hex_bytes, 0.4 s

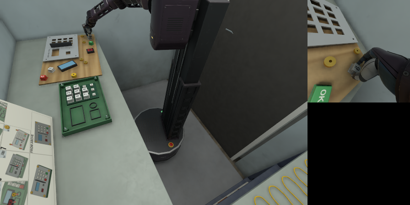R -486 620 1187, 0 100 0, -76 0 65, 14, tips 13 21 104, 13 58 106, 6 36 62, -9 34 55, -18 33 50. Base. Camera 1501, 5 77 64, 100 -7 0

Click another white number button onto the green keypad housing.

800800800800800800FFF8038537E980B79C7DF8008008008018017E67FC7FF7F3800800800
